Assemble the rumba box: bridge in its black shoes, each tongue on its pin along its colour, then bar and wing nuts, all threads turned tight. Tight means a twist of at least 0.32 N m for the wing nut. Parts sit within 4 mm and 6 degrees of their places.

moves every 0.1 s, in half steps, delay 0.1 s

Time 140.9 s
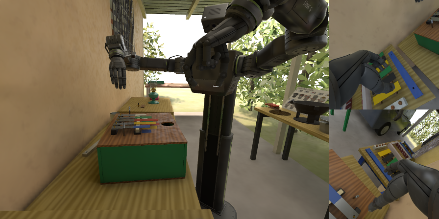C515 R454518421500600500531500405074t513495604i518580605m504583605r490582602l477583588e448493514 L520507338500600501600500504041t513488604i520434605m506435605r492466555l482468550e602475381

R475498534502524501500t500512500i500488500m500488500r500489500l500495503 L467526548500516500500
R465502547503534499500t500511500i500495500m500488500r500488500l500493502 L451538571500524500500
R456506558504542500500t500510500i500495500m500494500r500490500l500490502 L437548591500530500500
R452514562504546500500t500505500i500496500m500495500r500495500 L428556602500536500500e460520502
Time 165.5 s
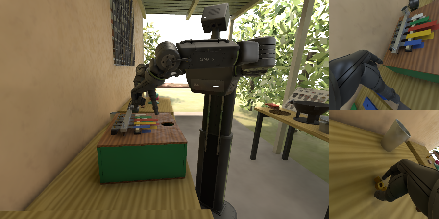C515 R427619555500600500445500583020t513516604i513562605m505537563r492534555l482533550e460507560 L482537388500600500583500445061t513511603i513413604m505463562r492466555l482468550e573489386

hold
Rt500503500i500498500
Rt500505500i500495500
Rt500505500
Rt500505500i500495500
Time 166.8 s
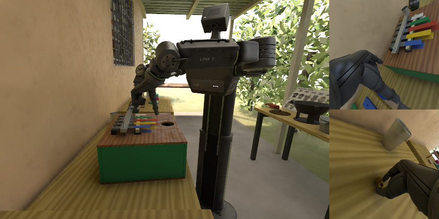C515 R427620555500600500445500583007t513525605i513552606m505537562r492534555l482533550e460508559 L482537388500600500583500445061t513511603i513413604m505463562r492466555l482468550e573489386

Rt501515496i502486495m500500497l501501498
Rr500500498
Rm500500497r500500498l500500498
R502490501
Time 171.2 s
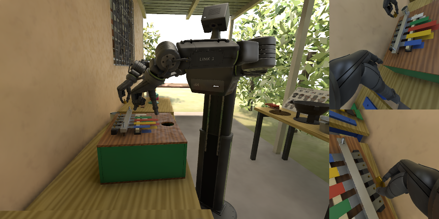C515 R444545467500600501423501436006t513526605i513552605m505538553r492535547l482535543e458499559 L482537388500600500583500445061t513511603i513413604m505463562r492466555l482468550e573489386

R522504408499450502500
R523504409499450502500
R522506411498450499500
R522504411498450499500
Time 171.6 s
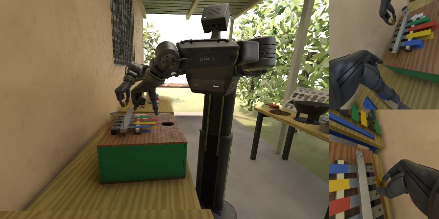C515 R448547450500600501447501415006t513526605i513552605m505538553r492535547l482535543e453510545 L482537388500600500583500445061t513511603i513413604m505463562r492466555l482468550e573489386

R523506409497450501500
R522504408499450502500
R522504408499450502500
R521504410499452502500
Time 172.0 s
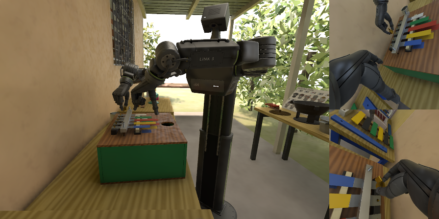C515 R450548435500600501473501404006t513526605i513552605m505538553r492535547l482535543e451516531 L482537388500600500583500445061t513511603i513413604m505463562r492466555l482468550e573489386

R520510419499456502500
R518514430499460502500
R515522451498472499500
R509526473498484499500
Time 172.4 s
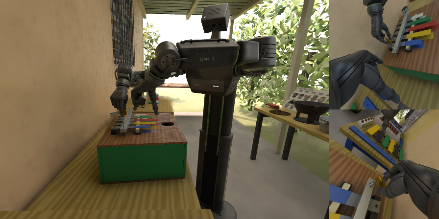C515 R453550423500600501496501400006t513526605i513552605m505538553r492535547l482535543e451520519 L482537388500600500583500445061t513511603i513413604m505463562r492466555l482468550e573489386

R506524490
R504518498
R504510500
hold
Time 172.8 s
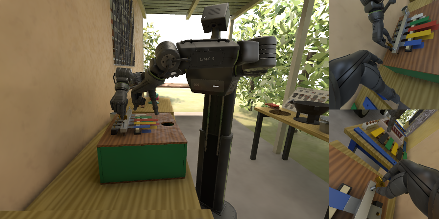C515 R453553421500600500499500400006t513526605i513552605m505538553r492535547l482535543e452522518 L482536388500600500583500445061t513511603i513413604m505463562r492466555l482468550e573489386

R502502501
R502500501
hold
hold
hold
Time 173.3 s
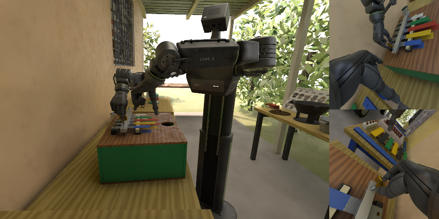C515 R453554421500600500498500400006t513526605i513552605m505538553r492535547l482535543e452522518 L482537388500600500583500445061t513511603i513413604m505463562r492466555l482468550e573489386

hold
hold
R503500502
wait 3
R506498501
R507500500
R507504500
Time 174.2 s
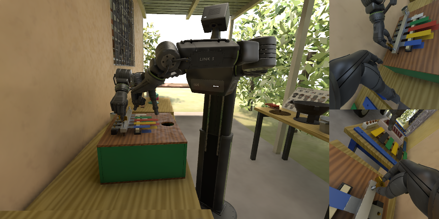C515 R453554421500600500498500400006t513526605i513552605m505538553r492535547l482535543e452522518 L482537388500600500583500445061t513511603i513413604m505463562r492466555l482468550e573489386

R504510500
R503516502
R503522502
R502520501e501502498
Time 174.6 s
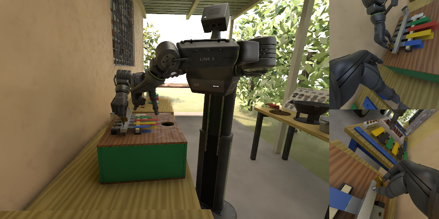C515 R454556421500600500498500400006t513526605i513552605m505538553r492535547l482535543e452523519 L482537388500600500583500445061t513511603i513413604m505463562r492466555l482468550e573489386

R503518499
R502514501
R503512502
R503510502
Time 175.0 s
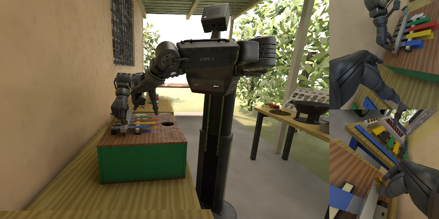C515 R454560421500600500498500400006t513526605i513552605m505538553r492535547l482535543e452523519 L482537388500600500583500445061t513511603i513413604m505463562r492466555l482468550e573489386

hold
R503504499
R503502499
hold
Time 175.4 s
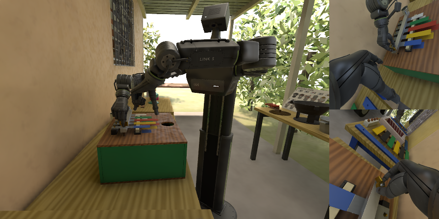C515 R454561421500600500498500400006t513526605i513552605m505538553r492535547l482535543e453524519 L482537388500600500583500445061t513511603i513413604m505463562r492466555l482468550e573489386

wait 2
Rt500507498i501493498
Rt500501500i500500501
Rt500499500i500501500
Rt500499500i500502500
Rt500498500i500502499
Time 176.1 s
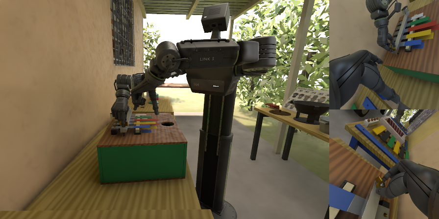C515 R454561421500600500498500400009t513524605i513553606m505538553r492535547l482535543e453524519 L482537388500600500583500445061t513511603i513413604m505463562r492466555l482468550e573489386

R503500502t500498500i500503500
Rt500492500i500508500m500499503r500499503l500498502
Rt500493500l500499502
Rt500495500m500499506r500498504l500498505
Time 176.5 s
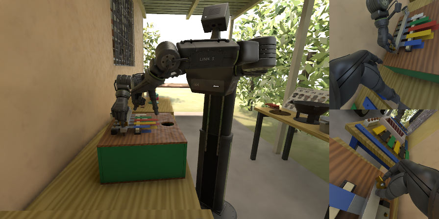C515 R454561421500600500498500400018t512518605i513560606m505537555r492534549l482534544e453524519 L482537388500600500583500445061t513511603i513413604m505463562r492466555l482468550e573489386

Rm500499506r500500505l500500503
Rm500500505r500500504l500500502
Rm500500503r500500503l501500503
hold
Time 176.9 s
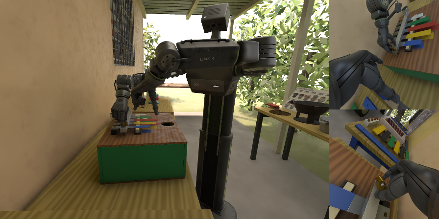C515 R454561421500600500498500400021t512516605i513562606m505536561r492534554l482534547e453524519 L482537388500600500583500445061t513511603i513413604m505463562r492466555l482468550e573489386

Rt500501500
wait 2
R502488501
R502474501
R502450501
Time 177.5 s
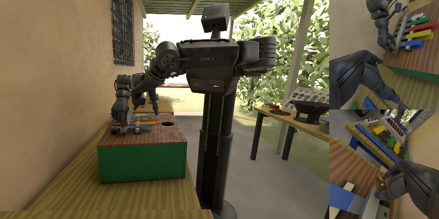C515 R454561421500600500498500400020t512517605i513562606m505536562r492533555l482533550e453524519 L482537388500600500583500445061t513511603i513413604m505463562r492466555l482468550e573489386

R504434500
R504434500
R504448500
R503466499
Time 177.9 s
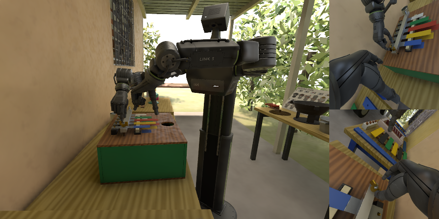C515 R454551421500600500498500400020t512517605i513562606m505536562r492533555l482533550e451520518 L482537388500600500583500445061t513511603i513413604m505463562r492466555l482468550e573489386

hold
hold
hold
R503498502
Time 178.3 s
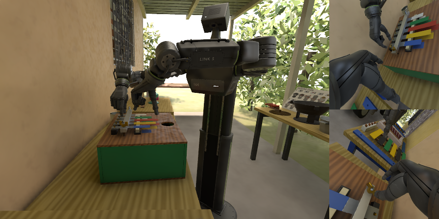C515 R454548421500600500498500400020t512517605i513562606m505536562r492533555l482533550e451519518 L482537388500600500583500445061t513511603i513413604m505463562r492466555l482468550e573489386

hold
B500500497
B500500488
B499500475
B499501461
